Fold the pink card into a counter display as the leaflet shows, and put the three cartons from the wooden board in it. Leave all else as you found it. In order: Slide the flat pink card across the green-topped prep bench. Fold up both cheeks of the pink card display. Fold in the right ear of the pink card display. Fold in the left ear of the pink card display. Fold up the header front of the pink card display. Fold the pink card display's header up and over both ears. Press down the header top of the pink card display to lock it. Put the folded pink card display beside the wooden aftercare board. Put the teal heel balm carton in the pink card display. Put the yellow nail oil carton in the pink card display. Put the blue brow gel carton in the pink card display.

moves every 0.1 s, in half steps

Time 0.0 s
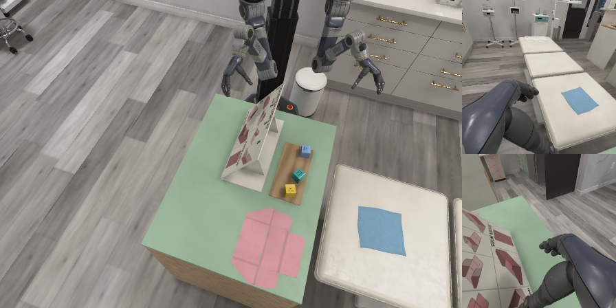C559 R514747483538577449412512454096t515488623i521606624m504606625r487607622l472604602e552772539 L663755490483576438405503530096t515512623i521394624m504394625r487393622l472396602e632785566

R500498502 L500498502
hold
R501490496496498501500
R505478487491494504500e493498492
R508464479486490507500e486496487
R510450471483486511500e481492482
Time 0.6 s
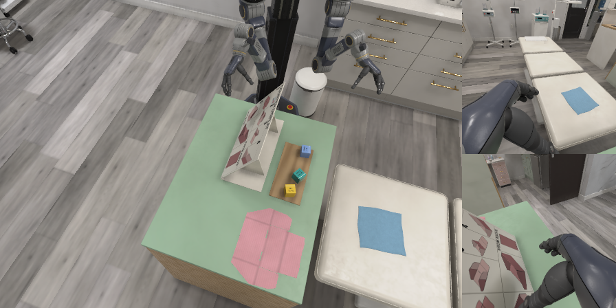C559 R514744480538576447414508450096t515488623i521606624m504606625r487607622l472604602e551771537 L663755490483576438405503530096t515512623i521394624m504394625r487393622l472396602e632785565

R515438466479482514500e476488477
R520424461474478515500e471488472
R525412460470476518500e463484470
R530404463468474524500e455482470
R539402469468472528500e449480469
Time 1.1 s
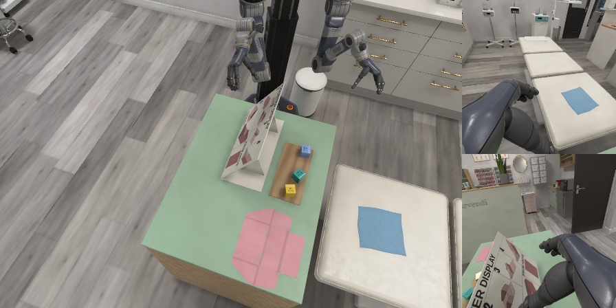C559 R521721468538567436428478434096t515488623i521606624m504606625r487607622l472604602e541766529 L663755490483576438405503530096t515512623i521394624m504394625r487393622l472396602e632785566

R547402473467470530500e443478470
R554406477469468532500e434476472
R559416484472468537500e427472477
R564430489476468538500e422470482
R567448492480466539500e419468489
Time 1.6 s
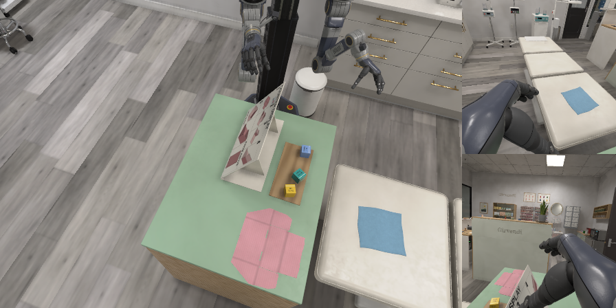C559 R536697462536562431463441428096t515488623i521606624m504606625r487607622l472604602e523758521 L663755490483576438405503530096t515512623i521394624m504394625r487393622l472396602e632785565

R565470493486468540500e417468495
R558492496492470539500e416468503
R552512495499472536500e416464509
R542530493505474534500e419464514
R530546494510478531500e422466521
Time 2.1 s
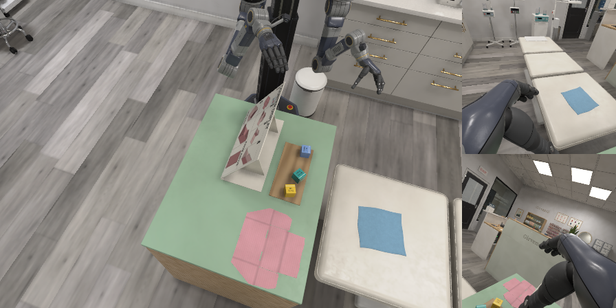C559 R551697460530572437508432427096t515488623i521606624m504606625r487607622l472604602e500748521 L663755490483576438405503530096t515512623i521394624m504394625r487393622l472396602e632785566

R518556493513482527500e425468525
R506562493515486524500e433468527
R497564495517488518500e443472529
R490562498518492514500e451474529
R485554501516494512500e462478525
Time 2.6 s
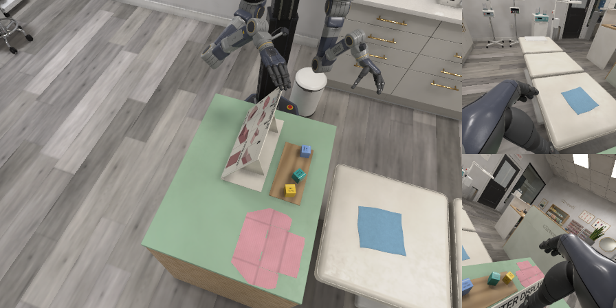C559 R552715458521585452530448420096t515488623i521606624m504606625r487607622l472604602e482739528 L663755490483576438405503530096t515512623i521394624m504394625r487393622l472396602e632785565

R484546501514496509500e467480522
R485536501511498506500e476484517
R489526502509498506500e483490513
R495514503e491492506
hold
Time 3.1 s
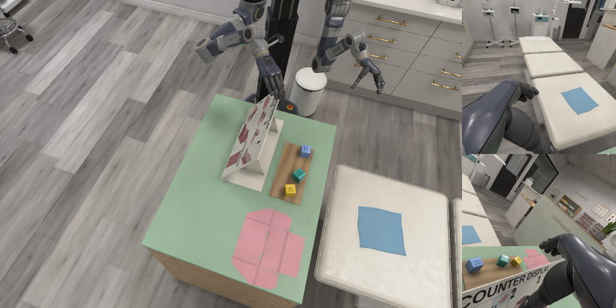C559 R548724458516591461535458417096t515488623i521606624m504606625r487607622l472604602e476735533 L663755490483576438405503530096t515512623i521394624m504394625r487393622l472396602e632785565

hold
R502498502
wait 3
R501498504
hold
R501498504
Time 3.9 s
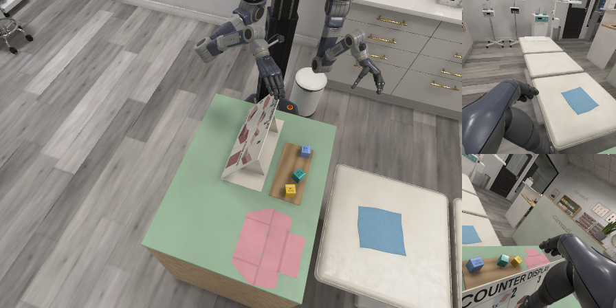C559 R548724459516591461535458417096t515488623i521606624m504606625r487607622l472604602e476735533 L663755490483576438405503530096t515512623i521394624m504394625r487393622l472396602e632785565

hold
hold
L500496498500504498500
L497490493499508494500
L492480482501518484500
L488470469503528476500
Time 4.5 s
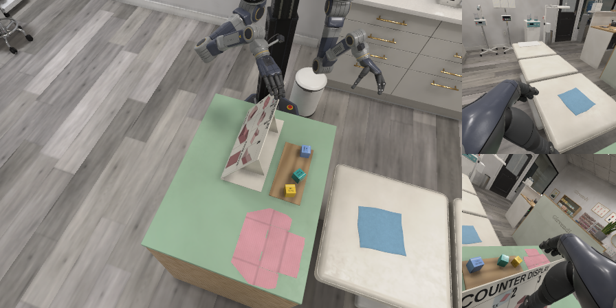C559 R548724459516591461535458417096t515488623i521606624m504606625r487607622l472604602e476735533 L661752487483578440409511540096t515512623i521394624m504394625r487393622l472396602e632785563

L484458458504538470500
L482452451503544466500
L482450451503546464500
L480450451504546462500
L480450451504546462500
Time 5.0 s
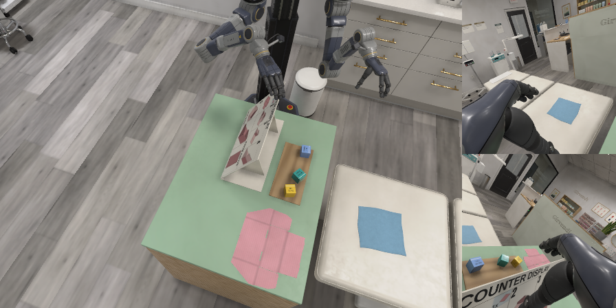C559 R548724459516591461535458417096t515488623i521606624m504606625r487607622l472604602e476735533 L656739473488586451441534574096t515512623i521394624m504394625r487393622l472396602e636777547

L480452451503546464500
L478452450501546464500
L479452453501546464500
L482456459503540468500
L485464466501532474500
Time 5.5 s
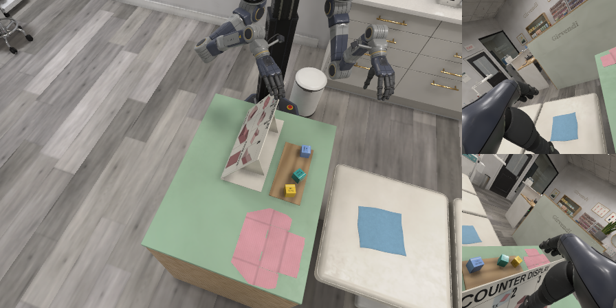C559 R548724459516591461535458417096t515488623i521606624m504606625r487607622l472604602e476735533 L651727460498590457489542590096t515512623i521394624m504394625r487393622l472396602e643764532

L490476478501522484500
L496486489500512492500
hold
L500498502
L500498502500500500500
hold
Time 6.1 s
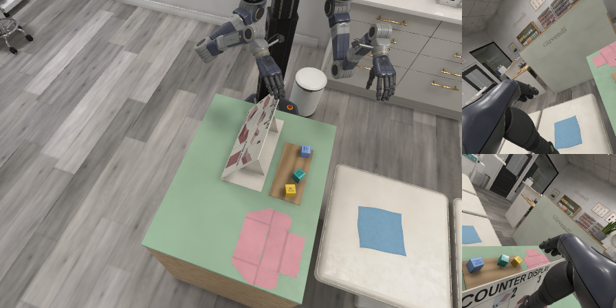C559 R548724459516591461535458417096t515488623i521606624m504606625r487607622l472604602e476735533 L650724457501591458499542591096t515512623i521394624m504394625r487393622l472396602e645760529

hold
L501500504
hold
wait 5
Lm500501500
Li498500500m500515500r500508501l500501501
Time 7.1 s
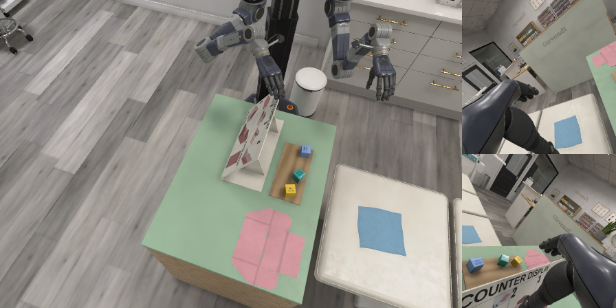C559 R548724459516591461535458417096t515488623i521606624m504606625r487607622l472604602e476735533 L650724457501591458499542591096t515512623i521394624m504394625r487393622l472396602e645760529

Li496500500m500547485r500538496l502520507
Li495500500m501556465r502563471l505552499
Li496500500m502544453r502555450l507563472
Lm502519463r502529450l505543453
Lr501506474l502516460
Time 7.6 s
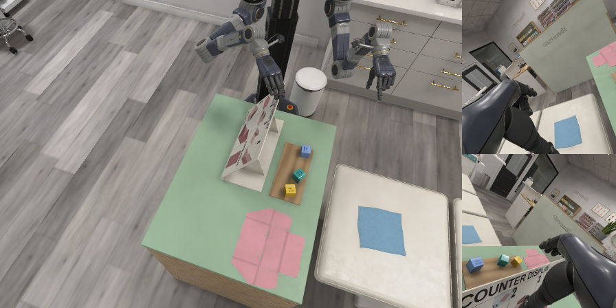C559 R548724459516591461535458417096t515488623i521606624m504606625r487607622l472604602e476735533 L650724457501591458499542591072t515512623i516395624m506456578r489460572l479462571e645760529

Lm501501494l500501483
Lr501500498l501500497
Rm500499500 Lm500500499l501500498
Ri498500500m500485500r500492501l500499501
Ri496500500m500453485r500462496l502480507 Lr500500498
Ri495500500m501444465r502437471l505448499 Ll500500498
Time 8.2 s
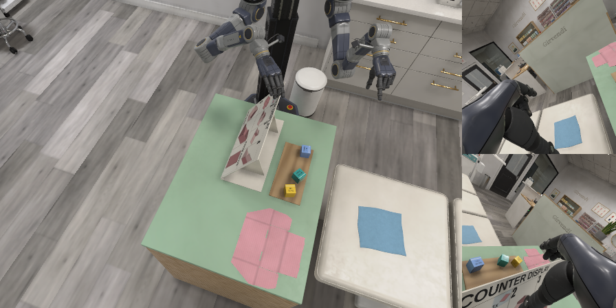C559 R548724459516591461535458417087t515488623i518605624m504574620r487583622l473593607e476735533 L650724457501591458499542591072t515512623i515395624m506456574r490460567l479462561e645760529

Ri496500500m502456453r502445450l507437472
Rm502481463r502471450l505457453
Rr501494474l502484460 Ll500499499
Rm501499494l500499483
Rr501500498l501500497
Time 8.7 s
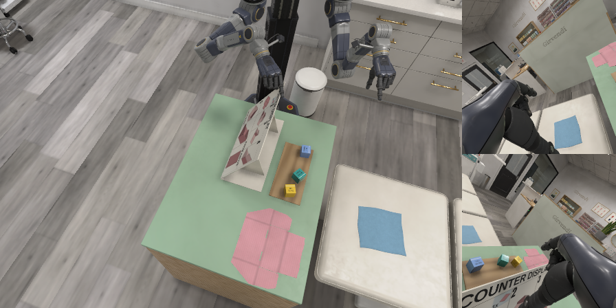C559 R548724459516591461535458417072t515488623i515605624m506544575r490540570l478538563e476735533 L650724457501591458499542591072t515512623i515395624m506456574r490460567l479461559e645760529

Rm500500499l501500498 B499499500
B498494502
Rr500500498 B496487504
Rl500500498 B493481506
B491475507
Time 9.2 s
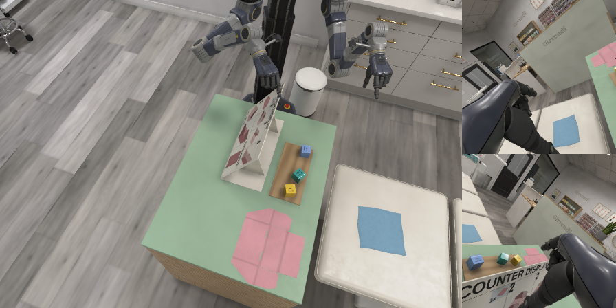C559 R545724460516591461536458417072t515488623i515605624m506544574r490540567l479538560e472735533 L646725460501591458498542591072t515512623i515395624m506456574r490460567l479461559e641760531

B489468509
Rl500501499 B487462511
B485458513
B484453514
B483448516
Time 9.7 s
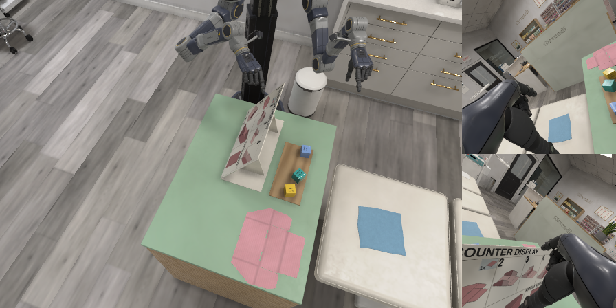C559 R530724464518591462540458419072t515488623i515605624m506544574r490540567l479539559e453735534 L631724468503591458494542591072t515512623i515395624m506456574r490460567l479461559e622760540

L498498502 B481444517
B480441518
B479438518
B478436519
B478434520
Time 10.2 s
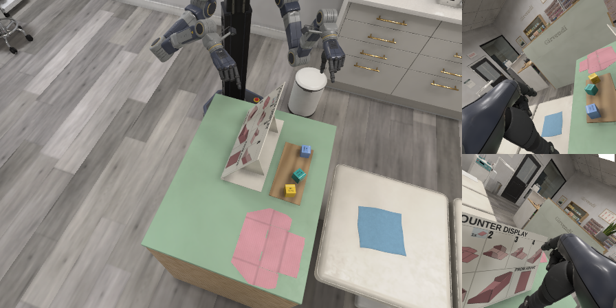C559 R503724470521591463546458422072t515488623i515605624m506544574r490540567l479539559e424735534 L603724482506591458487542590072t515512623i515395624m506456574r490460567l479461559e592760551

B478433520
B477432520
B477433520
B478434520
B478435520
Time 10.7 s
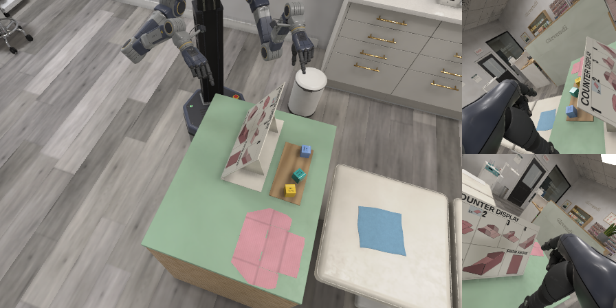C559 R475724473524591465552458426072t515488623i515605624m506544574r490540567l479539559e392735531 L574724493509591459480542588072t515512623i515395624m506456574r490460567l479461559e558760562

B479438519
B480441518
B481444516
B482448515
B484452514
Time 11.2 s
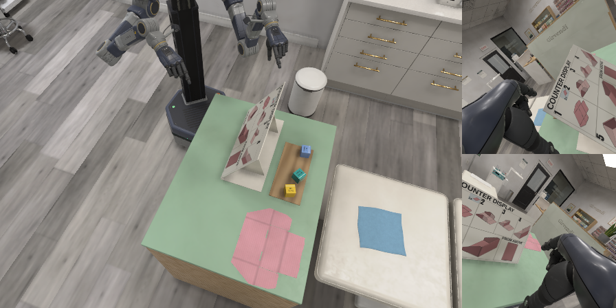C559 R451724475526591467557458429072t515488623i515605624m506544574r490540567l479539559e364735527 L549724501512591460474542587072t515512623i515395624m506456574r490460567l479461559e528760568

B485457513
B487463512
B489469510
B491474508
B493480506
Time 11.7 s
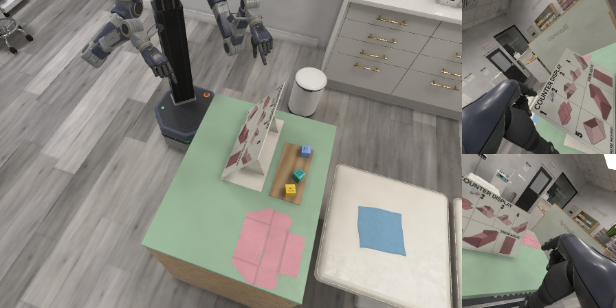C559 R438724475528591468559458432072t515488623i515605624m506544574r490540567l479539559e348735523 L535724505514591460471542586072t515512623i515395624m506456574r490460567l479461559e509760572

B496487504
B498494502
B500498501
B503496501
B507492503
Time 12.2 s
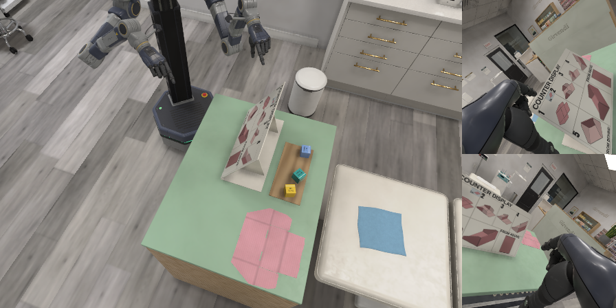C559 R437724474528591468560458432072t515488623i515605624m506544574r490540567l479539559e344735521 L534724505514591460470542586072t515512623i515395624m506456574r490460567l479461559e506760572

B510487506
B513483508
B516478509
B519475510
B522471512
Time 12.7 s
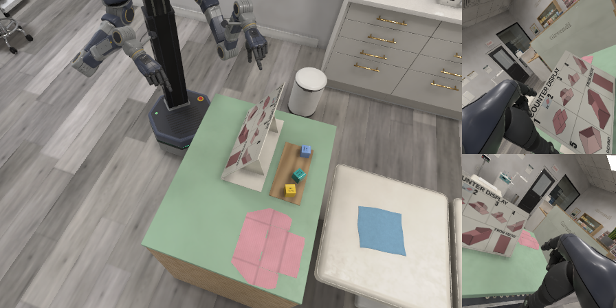C559 R434724464529591469562458434072t515488623i515605624m506544574r490540567l479539559e341735508 L530724497515591461468542585072t515512623i515395624m506456574r490460567l479461559e501760563

B525468514
B528465516
B531461517
B533458518
B535456519
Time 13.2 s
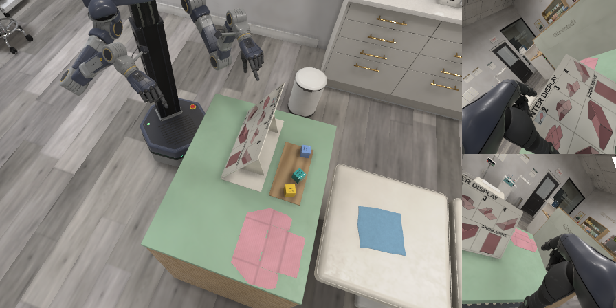C559 R432724439531591471566458438072t515488623i515605624m506544574r490540567l479539559e336735481 L525724480518591462462542582072t515512623i515395624m506456574r490460567l479461559e492760545

B537453520
B539450521
B540449522
B542447523
B543445524
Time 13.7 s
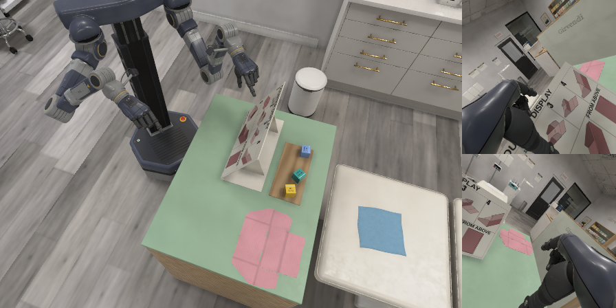C559 R430724409533591474571458444072t515488623i515605624m506544574r490540567l479539559e331735443 L519724457521591463455542579072t515512623i515395624m506456574r490460567l479461559e481760520

B544444524
B545444524
B545444525
B545443525
B545443525
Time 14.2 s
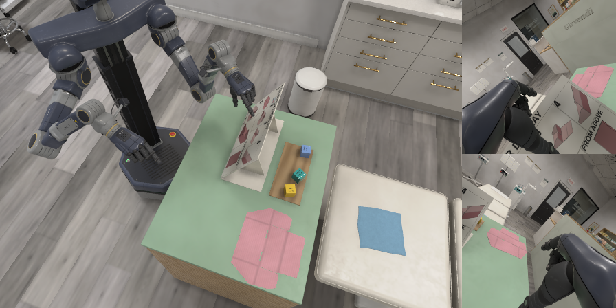C559 R431724375535591477576458451072t515488623i515605624m506544574r490540567l479539559e330735400 L516724432524591466448542574072t515512623i515395624m506456574r490460567l479461559e472760491

B545443525
B545444524
B544445524
B543446523
B541447523
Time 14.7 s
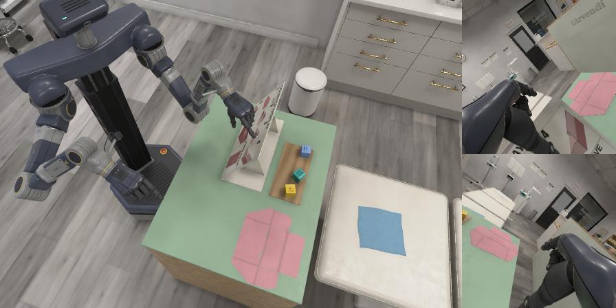C559 R436724343537591480580458458072t515488623i515605624m506544574r490540567l479539559e332735357 L515724406527591468441542569072t515512623i515395624m506456574r490460567l479461559e465760462

B540450522
B538452521
B536454520
B534457519
B532460517
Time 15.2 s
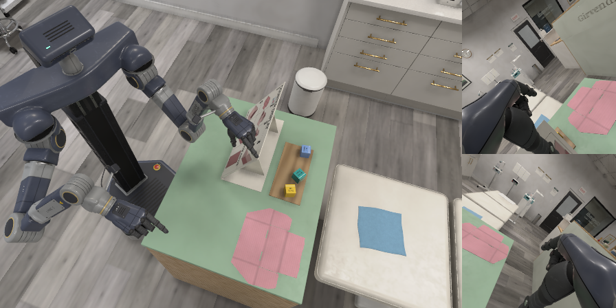C559 R442724316539591483583458465072t515488623i515605624m506544574r490540567l479539559e338735322 L516724386530591470436542564072t515512623i515395624m506456574r490460567l479461559e462760436

B529462516
B526466515
B524469513
B521473511
B518477510
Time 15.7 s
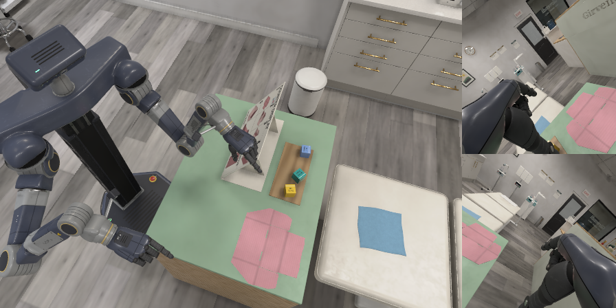C559 R447724299540591485585458469072t515488623i515605624m506544574r490540567l479539559e343735297 L517724373531591472433542561072t515512623i515395624m506456574r490460567l479461559e461760419

B515481508
B511485507
B508489505
B505493503
hold
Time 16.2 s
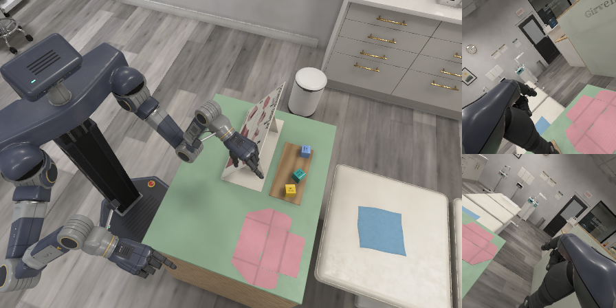C559 R449724292540591486586458471072t515488623i515605624m506544574r490540567l479539559e346735287 L518724367532591473432542560072t515512623i515395624m506456574r490460567l479461559e461760411

hold
hold
hold
hold
hold
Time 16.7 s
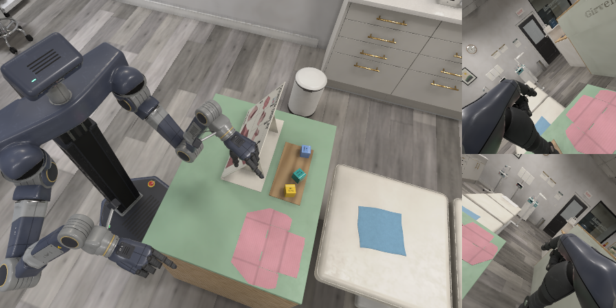C559 R449724292540591486586458471072t515488623i515605624m506544574r490540567l479539559e346735287 L518724367532591473432542560072t515512623i515395624m506456574r490460567l479461559e461760411

hold
hold
hold
L500506498t500498501i500502501
L504514493502500502500
L507528485505500505500
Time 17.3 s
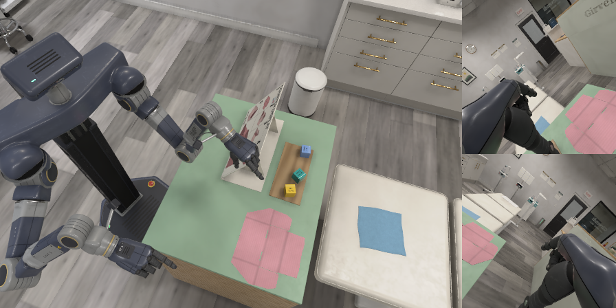C559 R449724292540591486586458471072t515488623i515605624m506544574r490540567l479539559e346735287 L518726366531591473431541560070t515511623i515396624m506456574r490460567l479461559e460760411

L511544476507500508500
L518568465508500510500i500499500
L524588454510500512500t500501500
L527596448512500513500
L527596448514498513500i500499500
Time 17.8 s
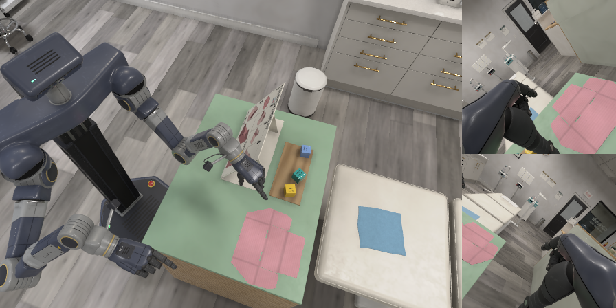C559 R449724292540591486586458471072t515488623i515605624m506544574r490540567l479539559e346735287 L524746355521596482428528563070t515511623i515396624m506456574r490460567l479461559e456764411

L526596446511498515500
L526596446511500515500i500499500
L527596448512500513500t500501500
L527596448512500513500i500498499
L527594448512500513500
